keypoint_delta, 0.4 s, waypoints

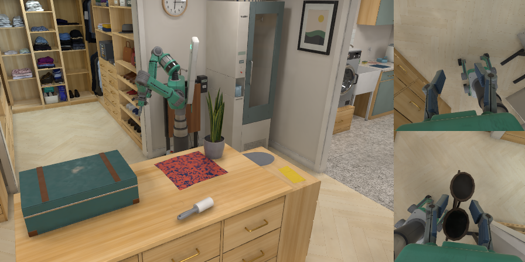R -553 976 2923, -47 85 -25, -46 1 89, 46. L -528 978 2653, -20 98 -1, -5 0 100, 62. Base. Camera 1465, 0 40 92, 100 0 0

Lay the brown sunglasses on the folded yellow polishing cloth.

R501499499498501505503500497 L501500499501499497500499506 B458505503
